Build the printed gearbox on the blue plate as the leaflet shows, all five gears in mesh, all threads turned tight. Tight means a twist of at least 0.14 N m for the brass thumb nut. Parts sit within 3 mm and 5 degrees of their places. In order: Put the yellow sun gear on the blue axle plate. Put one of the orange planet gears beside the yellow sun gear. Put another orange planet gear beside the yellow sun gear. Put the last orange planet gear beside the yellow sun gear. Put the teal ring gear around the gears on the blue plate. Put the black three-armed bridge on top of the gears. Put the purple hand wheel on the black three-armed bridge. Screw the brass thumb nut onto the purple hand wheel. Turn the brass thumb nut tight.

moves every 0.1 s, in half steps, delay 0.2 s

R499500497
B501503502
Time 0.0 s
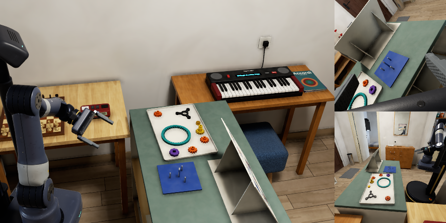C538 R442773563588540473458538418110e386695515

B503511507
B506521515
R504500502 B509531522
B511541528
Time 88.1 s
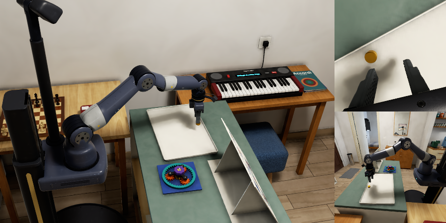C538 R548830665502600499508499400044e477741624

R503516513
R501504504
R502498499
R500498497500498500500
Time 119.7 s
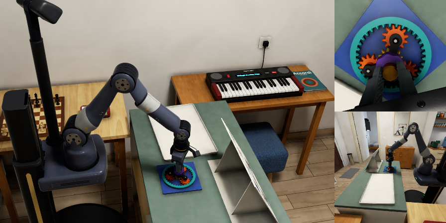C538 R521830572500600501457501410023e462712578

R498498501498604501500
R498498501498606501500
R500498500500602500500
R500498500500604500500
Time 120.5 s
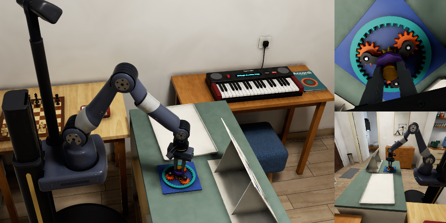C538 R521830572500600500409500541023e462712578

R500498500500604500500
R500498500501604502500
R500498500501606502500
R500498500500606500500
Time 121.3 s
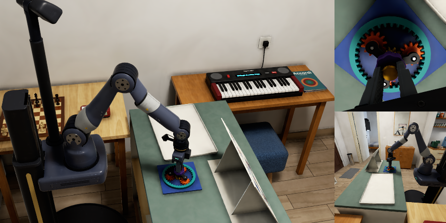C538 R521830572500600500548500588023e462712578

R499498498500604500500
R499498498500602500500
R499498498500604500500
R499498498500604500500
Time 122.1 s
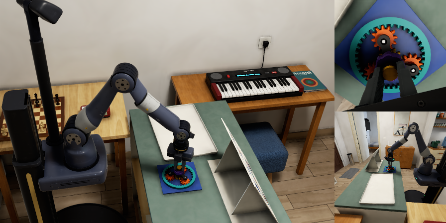C538 R521830572500600501592500461023e462712578

R499498498500602500500
R499498498500604500500
R499498498501580502500
R499498498500540500500
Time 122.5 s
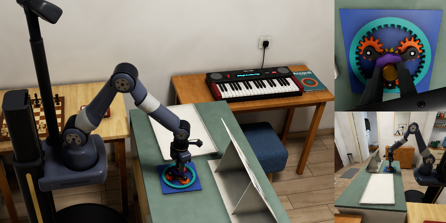C538 R521830572500600500529500404023e462712578

hold
hold
R499498498500500500510
R499498498500500500508
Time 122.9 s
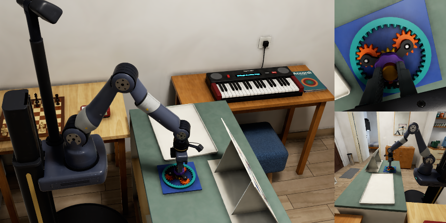C538 R521830572500600500512500401023e462712578

hold
hold
R498500501500492500500
R498500501500458500500
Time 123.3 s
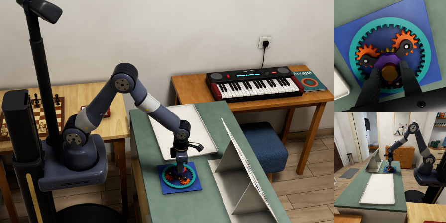C538 R521830572500600500512500401031e462712578

R497500500500422500500
R499498498500406500500
R499498498500404500500
R498500501502402499500
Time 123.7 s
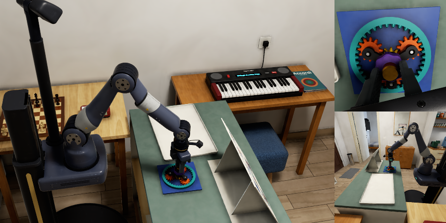C538 R521830572500600500549500413031e462712578

R498500501502402499500
R499498498500402500500
R499498498500402500500
R499500498500402500500
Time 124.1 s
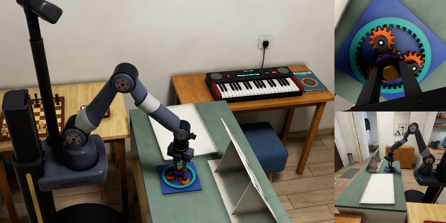C538 R521830572500600500597500478031e462712578

R499500498500402500500
R497498500502402499500
R498498501502402499500
R500498500500402500500
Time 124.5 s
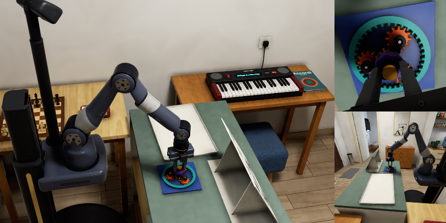C538 R521830572500600500587500549031e462712578

R500500500500408500500
R499500498500442500500
hold
R497498500500498500500
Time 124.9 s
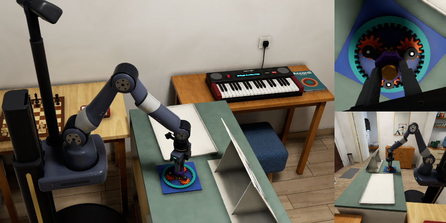C538 R521830572500600500543500590031e463712578

R497498500500500500469
hold
hold
hold
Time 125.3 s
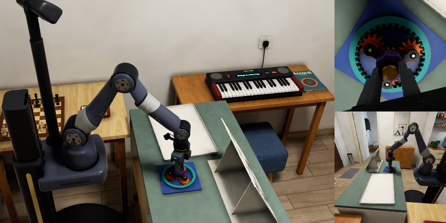C538 R521830572500600500542500591025e462712578

R500500500500506500500
R500500500500536500500
R500500500500568500500
R499500498500584500500
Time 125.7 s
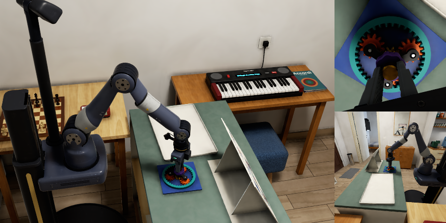C538 R521830572500600500547500588024e463712578

R499500498500586500500
R499500498500586500500
R499500498500586500500
R500500500500588500500
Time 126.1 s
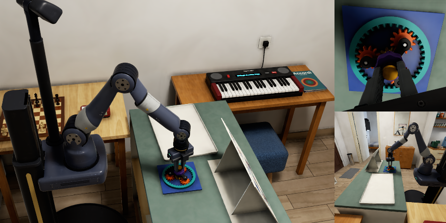C538 R521830572500600500589500545024e462712578

R500500500500586500500
R500500500500578500500
R499500498500570500500
R499500498501568502500
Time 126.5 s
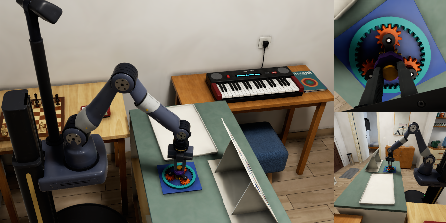C538 R521830572500600500599500483024e462712578

R499500498500566503500
R500500500498566501500
R500500500500562500500
R500500500500540500500
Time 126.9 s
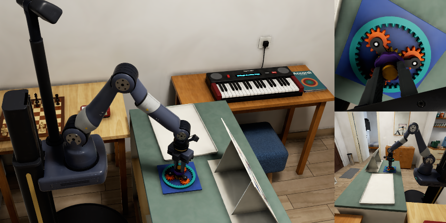C538 R521830572500600500574500433024e463712578

R499498498500516500500
hold
hold
R499498498500502500517
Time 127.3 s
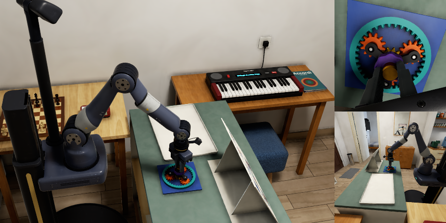C538 R521830572500600500561500421023e463712578

hold
hold
R498500501
R498492501
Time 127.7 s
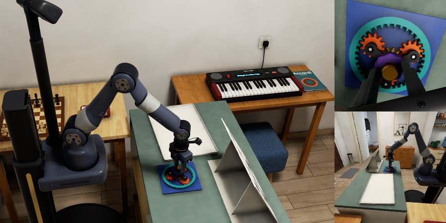C538 R521830572500600500561500421040e462712578

R497480500
R497456500500500497500
R494428499499500493500
R487412500500500487500
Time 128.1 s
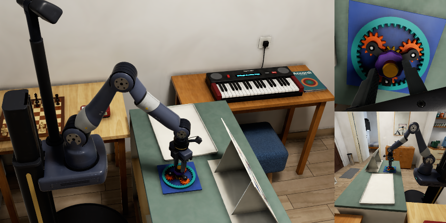C538 R521827572500600500561500421040e461711578

R477410501498500478500
R470420501497500471500
R468426503496500467500
R468434503498500466500
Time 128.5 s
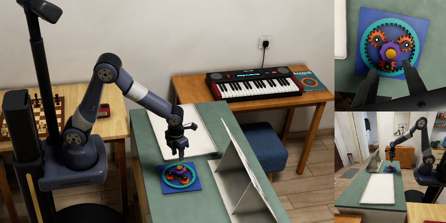C538 R517807573516599499560489421040e440700580

R468440503497500468500
R473450502497500474500
R483464501499500483500
R492482499501500492500
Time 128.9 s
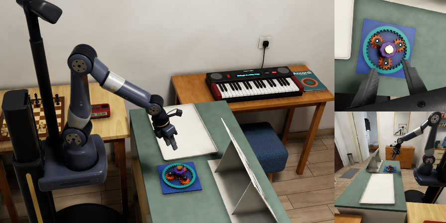C538 R511795573536593496556475421040e423695582

hold
hold
R500500500
hold
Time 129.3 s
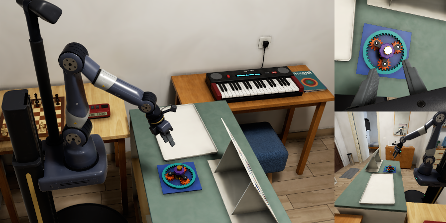C538 R509792573542591496554472421040e414694582

hold
hold
hold
hold
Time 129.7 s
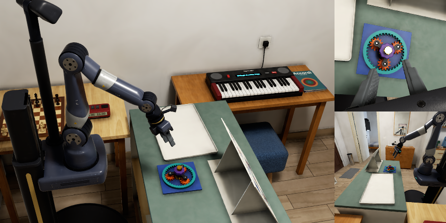C538 R509792574542591496555472421040e414694582

hold
hold
hold
hold
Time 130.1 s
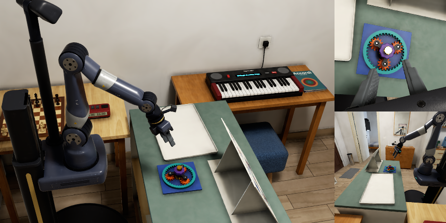C538 R509792574542591496555472421040e414694582

done
